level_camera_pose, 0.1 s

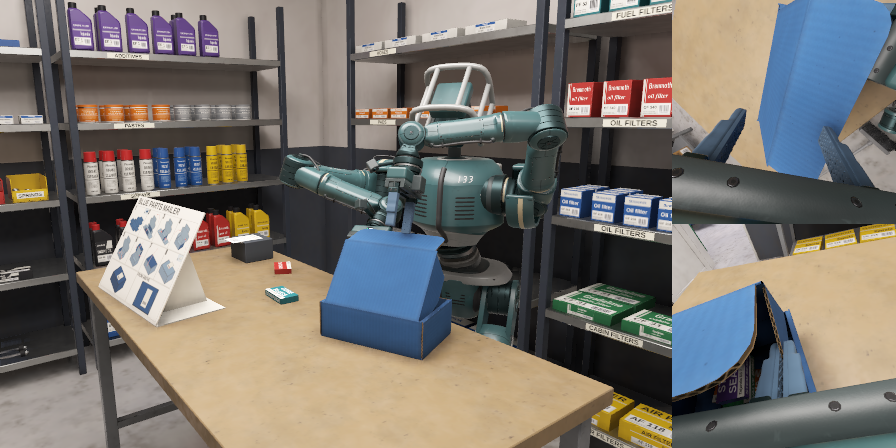R 39 358 1257, -49 51 -71, -80 7 60, 2. L 139 247 1189, -18 93 -33, 49 38 79, 80. Base. Camera 1303, 0 20 98, 100 1 0
R510590564451551429420507560002 L535562547482593467549538579080 B500500500

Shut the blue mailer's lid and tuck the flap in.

R510589564451550429420507560000 L534566548482593467548538579080
